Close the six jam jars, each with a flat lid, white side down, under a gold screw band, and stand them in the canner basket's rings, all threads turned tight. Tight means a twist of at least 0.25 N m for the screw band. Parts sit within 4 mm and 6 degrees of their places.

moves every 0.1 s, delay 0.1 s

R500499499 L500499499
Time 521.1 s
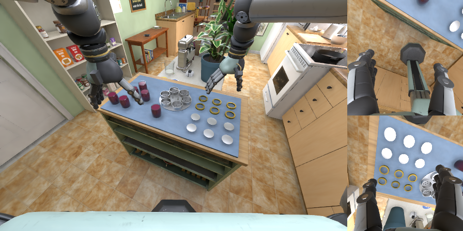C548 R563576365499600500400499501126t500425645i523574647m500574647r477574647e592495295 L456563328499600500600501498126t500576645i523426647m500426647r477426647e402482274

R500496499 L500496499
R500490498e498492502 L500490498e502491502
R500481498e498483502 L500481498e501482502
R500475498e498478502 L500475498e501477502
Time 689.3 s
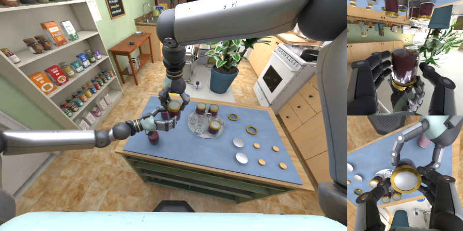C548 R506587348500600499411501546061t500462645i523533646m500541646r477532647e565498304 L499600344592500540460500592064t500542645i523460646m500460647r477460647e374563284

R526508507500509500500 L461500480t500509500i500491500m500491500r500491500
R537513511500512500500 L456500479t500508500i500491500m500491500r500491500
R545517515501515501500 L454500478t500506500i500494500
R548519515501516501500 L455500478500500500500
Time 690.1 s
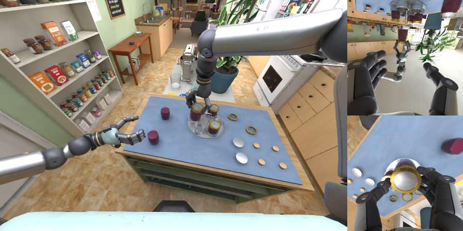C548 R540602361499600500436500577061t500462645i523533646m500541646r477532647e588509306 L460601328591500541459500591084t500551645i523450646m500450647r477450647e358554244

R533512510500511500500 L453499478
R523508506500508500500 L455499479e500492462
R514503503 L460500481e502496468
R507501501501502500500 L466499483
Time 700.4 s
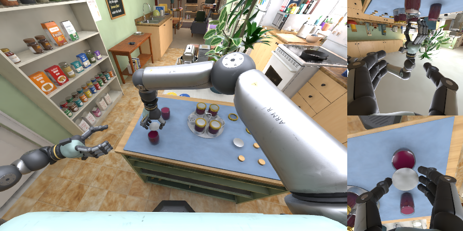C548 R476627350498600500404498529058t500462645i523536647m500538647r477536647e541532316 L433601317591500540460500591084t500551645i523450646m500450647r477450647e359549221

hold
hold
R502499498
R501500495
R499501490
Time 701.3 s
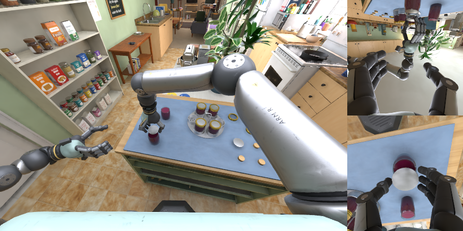C548 R475631343498600500404498529058t500462645i523536647m500538647r477536647e542535317 L433601317591500540460500591084t500551645i523450646m500450647r477450647e359549221

R501507497
R502504499
Rt500501500m500499500
R501500499t500501500m500499500
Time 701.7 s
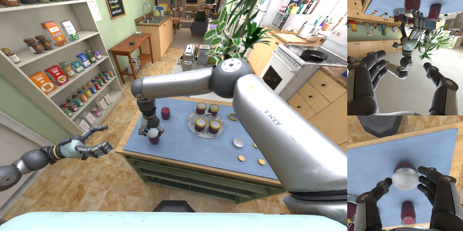C548 R475634342498600500404498529058t500462645i523536647m500538647r477536647e542536317 L433601317591500540460500591084t500551645i523450646m500450647r477450647e359549221

R501500499t500499500i500501500m500501500r500501500
hold
Rt500498500i500502500m500502500r500502500
Rt500498500i500502500m500502500r500502500
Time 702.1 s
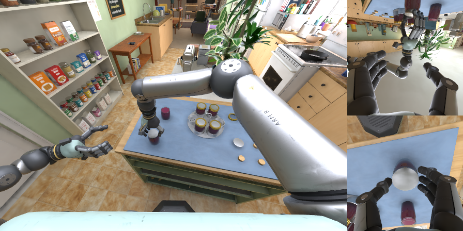C548 R475634342498600500404498529060t500461645i523537647m500539647r477537647e541536317 L433601317591500540460500591084t500551645i523450646m500450647r477450647e359549221

Rt500494500i500506500m500505500r500506500
Rt500491500i500509500m500508500r500509500
Rt500491500i500510500m500508500r500509500
R502499498
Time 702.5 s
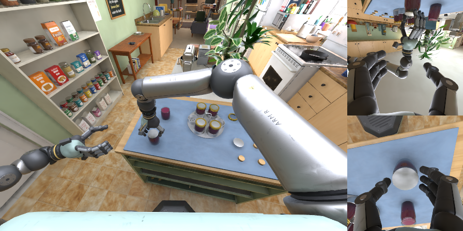C548 R475634342498600500404498529071t500455645i523543647m500544647r477543647e541536317 L433601317591500540460500591084t500551645i523450646m500450647r477450647e359549221

Ri500503500
hold
Rr500501500
hold
R501497499500499499500
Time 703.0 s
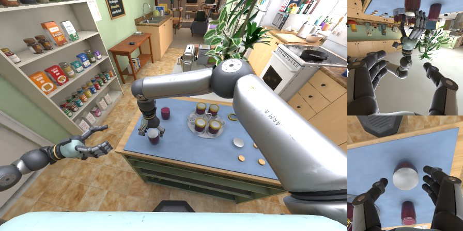C548 R475634342498600500404498529079t500451645i523548647m500548647r477547647e542536317 L433601317591500540460500591084t500551645i523450646m500450647r477450647e359549221

R502492499500497499500e496493498
R503485499500494500500e499488498
R510479500500491500500e508484499
R521475501500487500500e518480500
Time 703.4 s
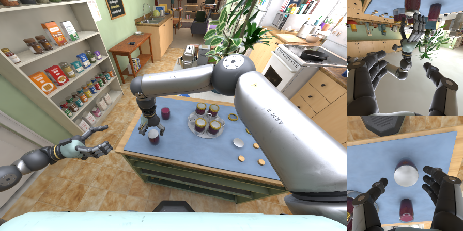C548 R477629342499600500402499520080t500451645i523548647m500548647r477548647e543531317 L433601317591500540460500591084t500551645i523450646m500450647r477450647e359549222

R536478503500483500500e531479501
R549484505499481500500e540481501
R555491506499480500500e544485500
R556494507500479500500e544487498
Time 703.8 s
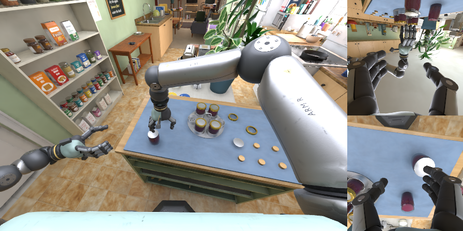C548 R495621344498600500400498493080t500451645i523548647m500548647r477548647e560523317 L433601317591500540460500591084t500551645i523450646m500450647r477450647e359549222

R557498506500478499500e542490496
R557499506500478499500e540491494
R557501506499479499500e539492492
R556501506499479500500e537493490
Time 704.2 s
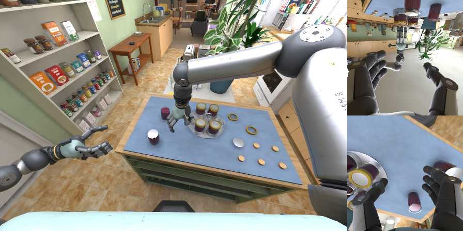C548 R522622347499600499409499458080t500451645i523548647m500548647r477548647e579519314 L432602317591500541459500591084t500551645i523450646m500450647r477450647e359549222

R556502506500479500500e535493488
R557503506500478500500
R556503506500478499500e534501488
R556503506500479499500e536509488
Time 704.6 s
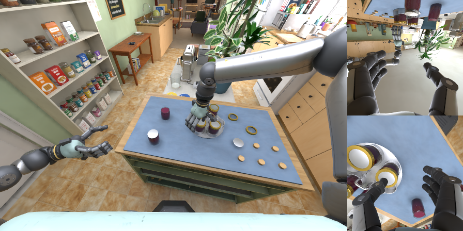C548 R542623350499600499425499434080t500451645i523548647m500548647r477548647e595517308 L432601317591500540460500591084t500551645i523450646m500450647r477450647e358549222

R557503506500479499500e538514487
R557504506500478500500e534512486
R557503506500478500500e531512485
R557503506500479499500e527509485
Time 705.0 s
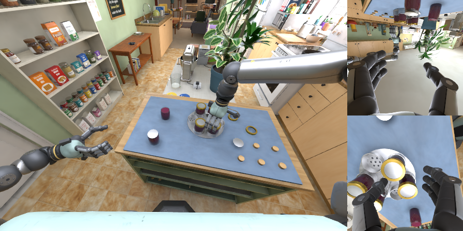C548 R567624353499600499449499414080t500451645i523548647m500548647r477548647e610522301 L432601317591500540460500591084t500551645i523450646m500450647r477450647e358549222

R556503506500479499500e524510486
R556503506500478500500e522510486
R556505505500478500500
R555506506500478499500e515509489
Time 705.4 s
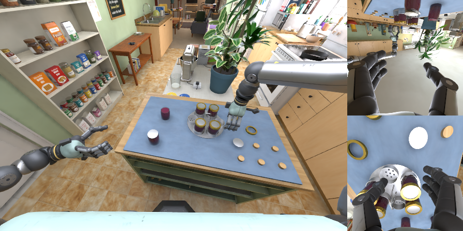C548 R590626356500600499478499402080t500451645i523548647m500548647r477548647e620526294 L432601317591500540460500591084t500551645i523450646m500450647r477450647e358549222

R556506506500478499500e513511491
R555508506500479500500e511513493
R555511506500479500500e509515495
R553514506501478500500e506518499
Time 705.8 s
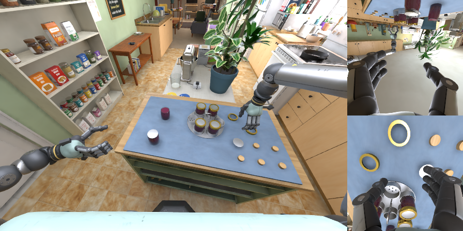C548 R614630359500600499510499401080t500451645i523548647m500548647r477548647e625531291 L432601317591500540460500591084t500551645i523450646m500450647r477450647e358549222

R549519505501479500500e503520502
R543522504500481499500e499523506
R530523502500484499500
R516520501501488500500
